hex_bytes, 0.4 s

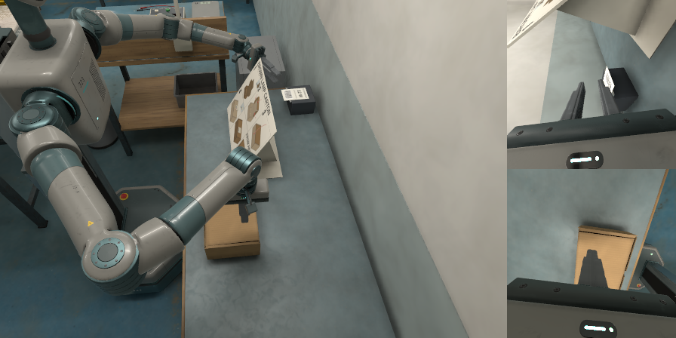R -21 866 477, 0 100 0, -100 0 -9, 0. L 106 912 1216, 63 16 -76, -18 98 6, 30. Base. Camera 1050, 0 80 61, 100 -1 0

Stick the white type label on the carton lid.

800800800800800800FF979E9B987B84F78676AC43800800800
